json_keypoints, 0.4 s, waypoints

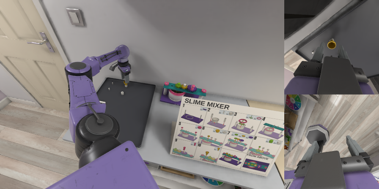R 347 -376 240, 0 0 -100, 0 -100 0, 94. L 361 728 74, 0 0 -100, 1 -100 0, 47. Base. Head 58 46. Camera 93 68 646, 37 59 -72, 85 -53 0
{"right": {"points": [347.4, -376.0, 360.0, 347.5, -319.0, 240.0, 347.5, -433.0, 240.0]}, "left": {"points": [360.8, 727.7, 193.6, 360.7, 693.9, 73.6, 360.4, 761.2, 73.5]}, "base": [0.0, 0.0, 0.000], "head": [1.013, 0.808]}

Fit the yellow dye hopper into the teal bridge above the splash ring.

{"left": {"points": [360.9, 726.5, 168.3, 361.1, 692.9, 48.3, 360.8, 760.2, 48.4]}, "base": [0.0, 0.1, 0.000], "head": [1.011, 0.808]}
